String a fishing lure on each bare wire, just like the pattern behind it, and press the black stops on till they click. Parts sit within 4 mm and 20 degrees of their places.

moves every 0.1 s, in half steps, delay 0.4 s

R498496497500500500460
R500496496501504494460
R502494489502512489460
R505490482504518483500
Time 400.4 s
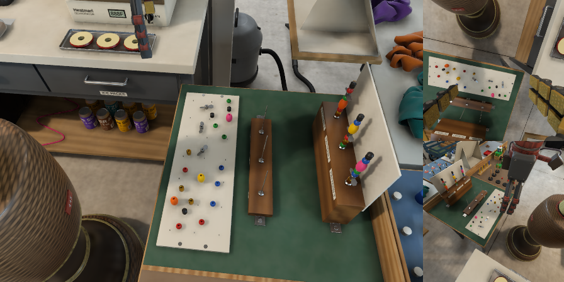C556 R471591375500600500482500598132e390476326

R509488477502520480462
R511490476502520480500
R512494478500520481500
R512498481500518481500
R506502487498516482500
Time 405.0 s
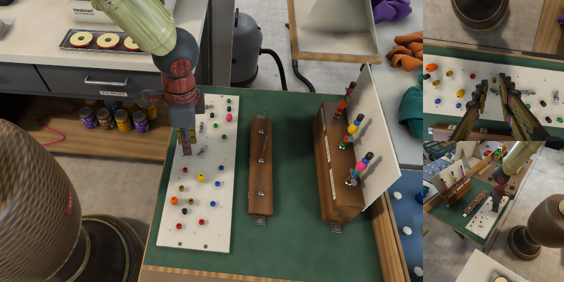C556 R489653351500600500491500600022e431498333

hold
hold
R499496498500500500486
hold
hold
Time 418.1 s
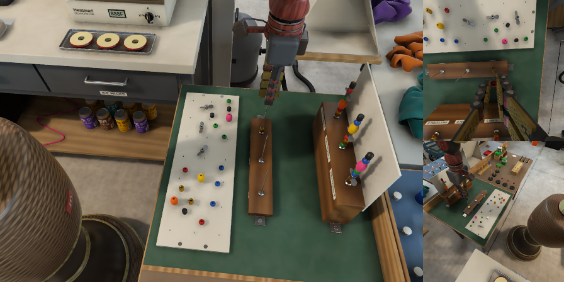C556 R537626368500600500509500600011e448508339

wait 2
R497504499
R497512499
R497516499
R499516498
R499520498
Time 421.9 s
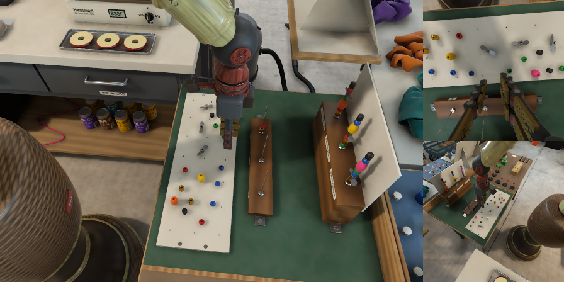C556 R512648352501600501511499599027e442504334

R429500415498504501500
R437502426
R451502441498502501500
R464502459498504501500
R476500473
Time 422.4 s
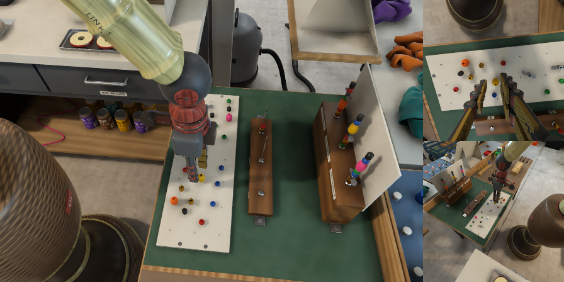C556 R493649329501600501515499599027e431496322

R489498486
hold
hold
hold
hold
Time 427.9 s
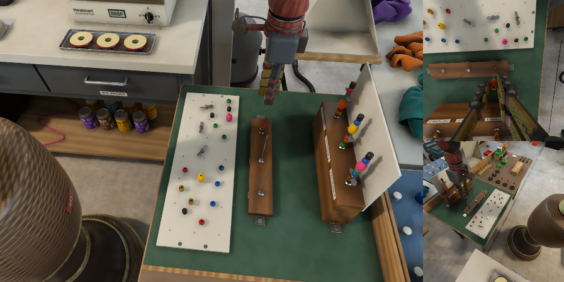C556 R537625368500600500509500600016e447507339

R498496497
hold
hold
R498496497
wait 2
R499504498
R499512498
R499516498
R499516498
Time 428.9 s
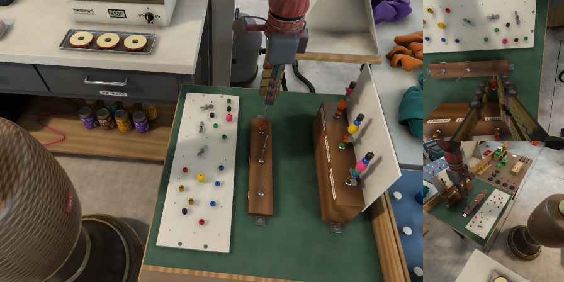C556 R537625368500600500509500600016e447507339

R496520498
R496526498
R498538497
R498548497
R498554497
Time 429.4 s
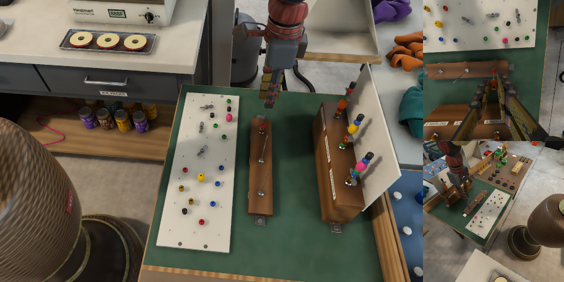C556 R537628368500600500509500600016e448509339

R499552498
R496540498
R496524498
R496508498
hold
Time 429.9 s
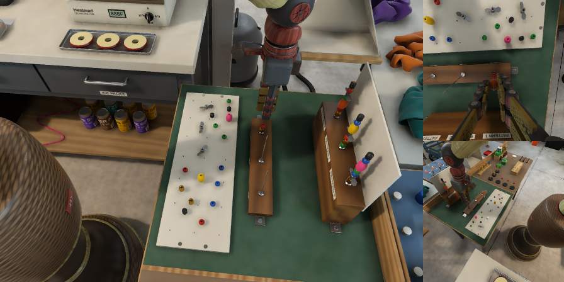C556 R537640368500600500509500600016e452514340

R499496498
hold
R499496498500500500511
hold
hold
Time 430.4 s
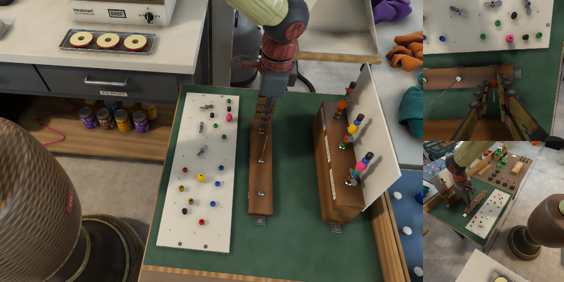C556 R537647368500600500509500600016e454517341

hold
hold
hold
hold
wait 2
R489496498
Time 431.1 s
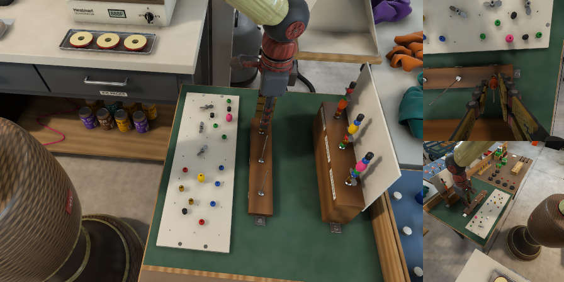C556 R537647368500600500509500600025e454517341

R478494500
R462492500
R447490503500498500495
R421496510501488502500
R403502519501478502500
R404508521500474500500
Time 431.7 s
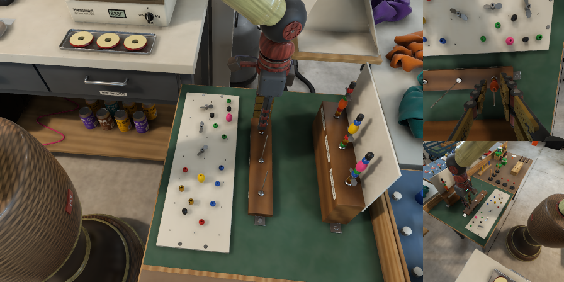C556 R535647368500600500509500600027e453516341

R419512518500474500500
R444512512501478502500
R465510508501482502500
R482506502
hold
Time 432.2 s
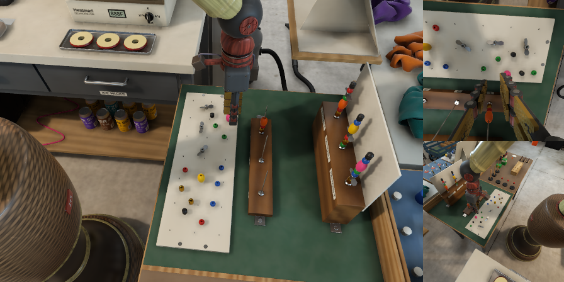C556 R515647372501600500496500600024e442507343

hold
hold
hold
R498510497500498500500
R498526497
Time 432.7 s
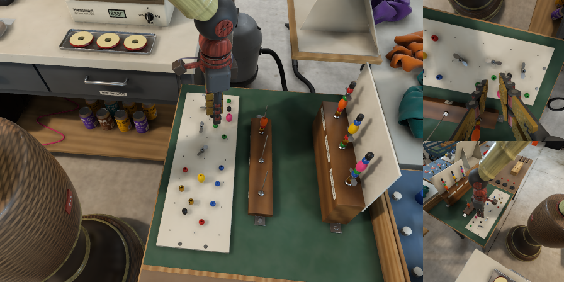C556 R506650374500600500483500599022e438505344

R498534497
R499532498
R497524499
R496516498
hold
hold
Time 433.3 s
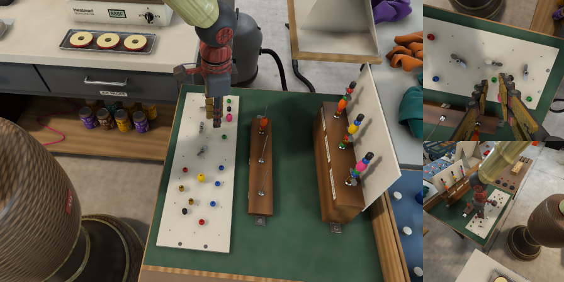C556 R506655374500600500482500598022e441508345

R499496498
R499498498500500500487
hold
hold
hold
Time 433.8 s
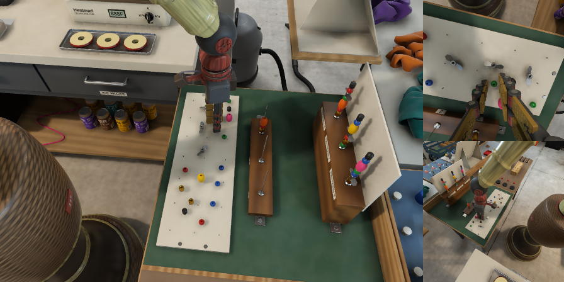C556 R506659374500600500482500598022e442510346

hold
hold
hold
hold
R498488497
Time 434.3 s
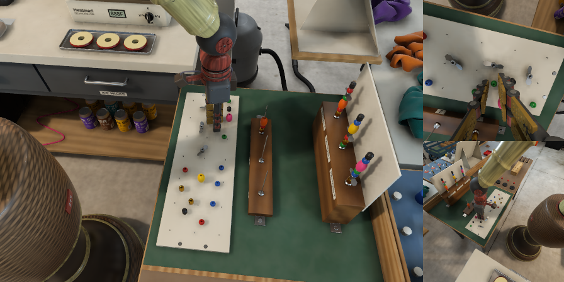C556 R506659374500600500482500598016e443510346

R498474497
R499458498
R496448498
R505432497500508500500
R520416494500522500500
R543410489500534500500
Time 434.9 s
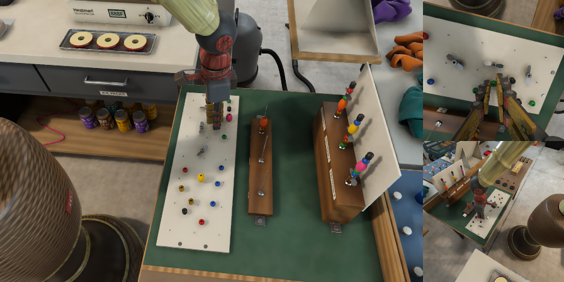C556 R506657374500600500482500598011e441509345

R559418484501536502500
R574432482501536502500
R585446481500536500500
R583460481500536500500
R569474482500536500500
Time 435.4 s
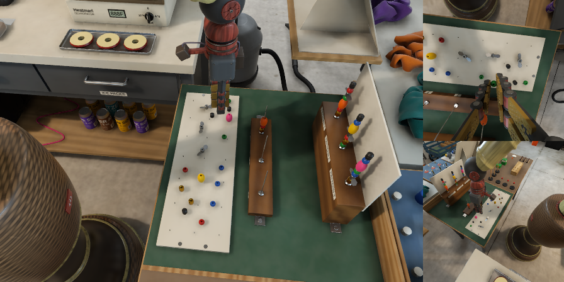C556 R510639373501600500496500600011e436501342

R552484486499532498500
R537492491499526498500
R520496494499518498500
R507498496
hold
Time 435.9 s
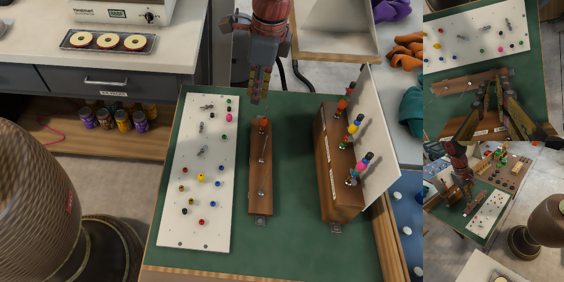C556 R531626369499600501529500596011e444505339

hold
R498498497502500499500
hold
hold
R497504499
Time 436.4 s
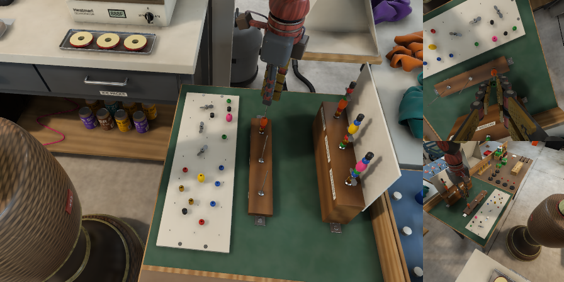C556 R537626368500600500542501591011e448508339

R497512499
R497518499
R499516498
R498518497
R498522497
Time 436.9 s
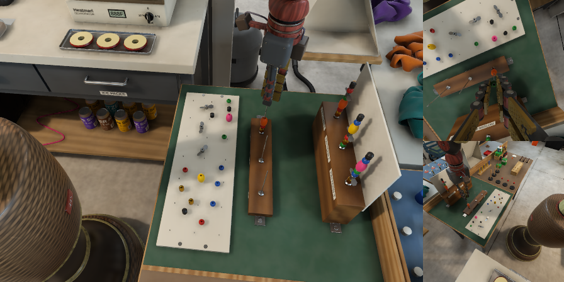C556 R537627368500600500542500591011e448508339

R498536497
R499544498
R499538498
R499522498
R496508498
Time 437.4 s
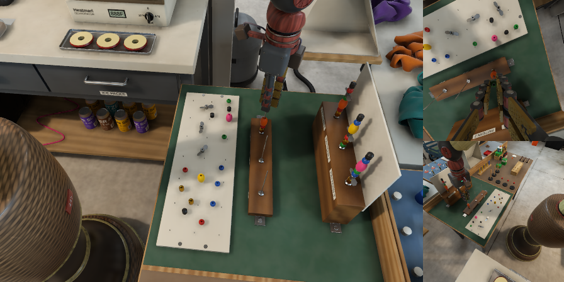C556 R537633368500600500542500591011e450511339

hold
hold
hold
R498496497500500500511
hold
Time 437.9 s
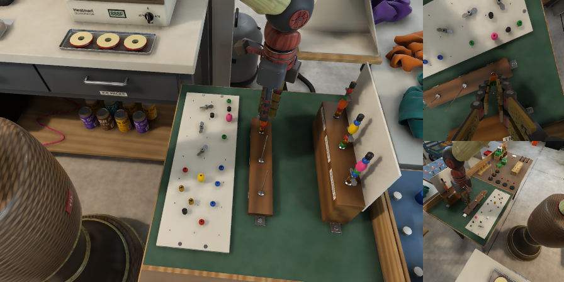C556 R537641368500600500542500591011e452515340

hold
R499496498
hold
hold
R496496498
R489496502
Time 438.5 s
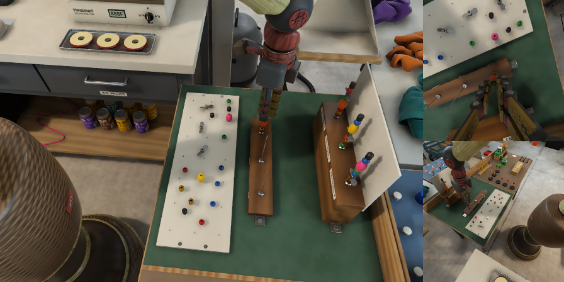C556 R537641368500600500542500591012e452514340

R480494506
R465494513
R454492517500502500500
R448494514500514500500
R448500507500528500500
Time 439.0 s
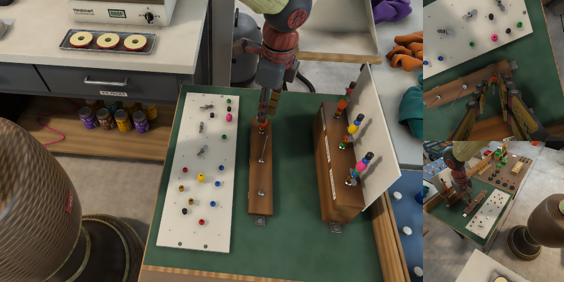C556 R536641368500600500542500591022e452514341

R447506503500536500500
R446508501501538502500
R445510499501536502500
R445512499500536500500
R444514498500536500500
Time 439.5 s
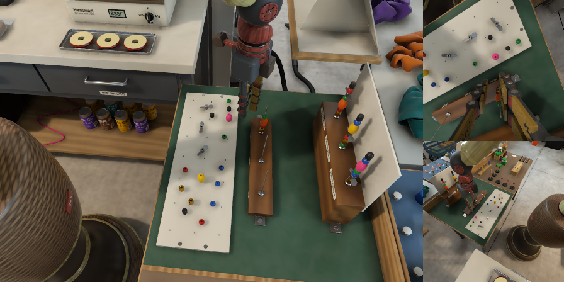C556 R524641372500600500554500584022e445509342

R444514498500536500500
R444514498501536502500
R447514498501536502500
R454512498500536500500
R464510499500536500500
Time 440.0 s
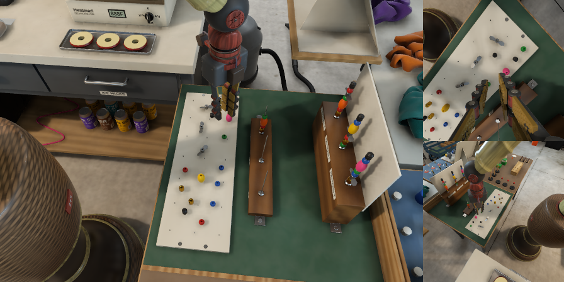C556 R509645372500600500579500561022e438504342

R473506498500530500500
R483502499502524499500
R489500498
R496498498501504502500
hold
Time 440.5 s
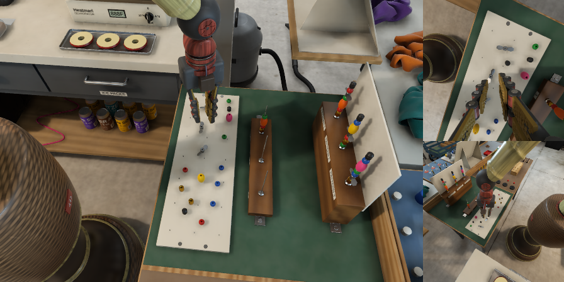C556 R498649372500600500595500531022e434502343

hold
R498512497
R496524498
R496532498
R499526498
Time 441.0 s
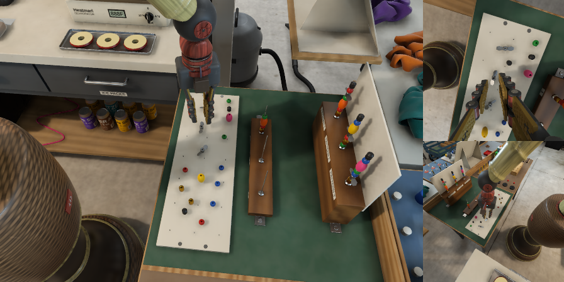C556 R496650373500600500597500523022e433502343

R498520497
R499514498
R499506498
hold
hold
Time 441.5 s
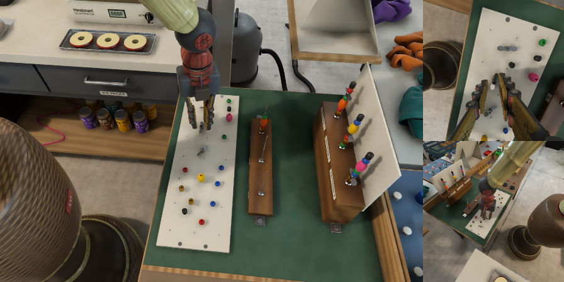C556 R496657372499600500597501524022e436505344

R498496497500500500478
hold
hold
hold
hold
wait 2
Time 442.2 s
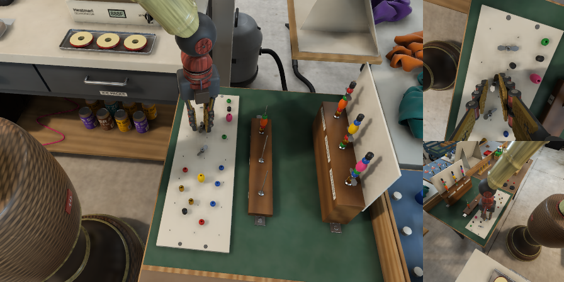C556 R496659372500600500597500524022e437506345

hold
hold
hold
R499490498
R499476498
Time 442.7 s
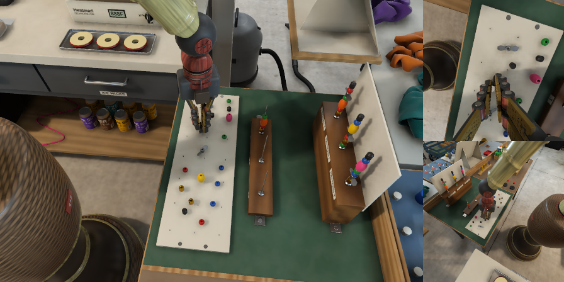C556 R496659372500600500597500524007e437506345

R503452498
R512430497500498500500
R529416493
R551414491500498500500
R571420488500498500500
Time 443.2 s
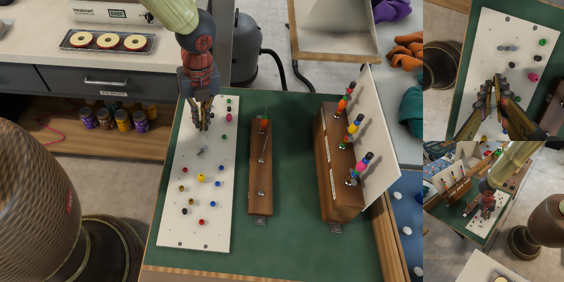C556 R496656372500600500597500524006e436505344

R582430488
R590440488500498500500
R596450487499496498500
R590462485
R578476488499498498500
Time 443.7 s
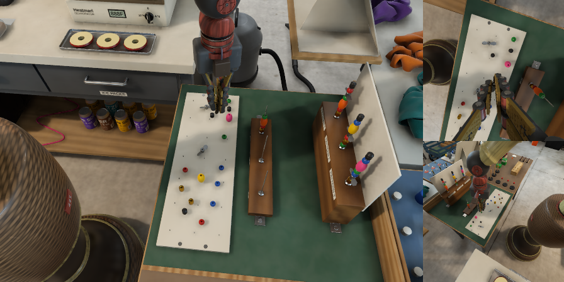C556 R509635371500600500597500525005e433499340

R558488491
R541494493502498499500
R523496495
hold
R498498497499500498500
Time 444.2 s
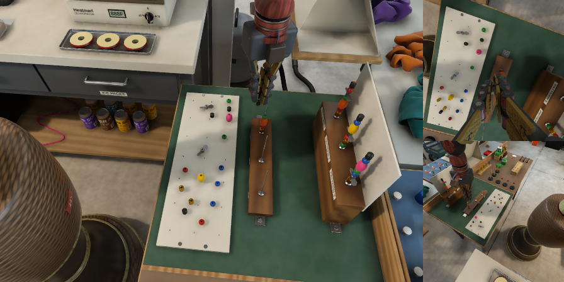C556 R532625368499600500596501528005e444505339

hold
hold
R499506498500508500500
R499512498500516500500
R498516497500512500500
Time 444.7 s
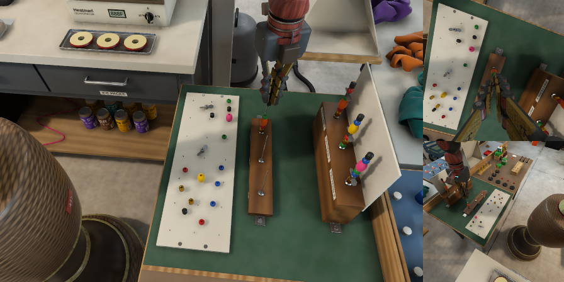C556 R537625368500600500596500528005e447508339

R498514497
R496514498
R497516499502500499500
R499524498
R498532497
